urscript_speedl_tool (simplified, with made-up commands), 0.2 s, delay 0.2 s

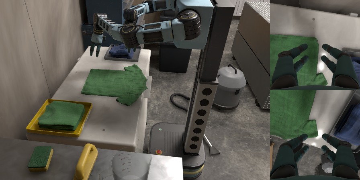R -23 619 1320, 1 100 0, -27 0 96, 36, tips 19 -26 131, 19 26 131, -19 26 131, -19 -26 131. L -248 619 1261, -24 97 2, 1 -2 100, 36, tips 19 26 131, 19 -26 131, -19 -26 131, -19 26 131. Base. Camera 764, 1 59 81, 100 -1 0

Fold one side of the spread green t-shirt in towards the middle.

right: speedl(in_tool([-0.001, 0.000, 0.003, 0.01, -0.03, -0.24]), a=5)
right: rq_move(172)
right: set_thumb([0.000, 0.000, 0.000])
right: set_index([0.000, 0.000, 0.000])
right: set_middle([0.000, 0.000, 0.000])
right: set_ring([0.000, 0.000, 0.000])
left: speedl(in_tool([0.020, 0.020, 0.009, 0.01, 0.03, 0.19]), a=5)
left: rq_move(172)
left: set_thumb([0.000, 0.000, 0.000])
left: set_index([0.000, 0.000, 0.000])
left: set_middle([0.000, 0.000, 0.000])
left: set_ring([0.000, 0.000, 0.000])
set_base([0.000, 0.000, 0.00])
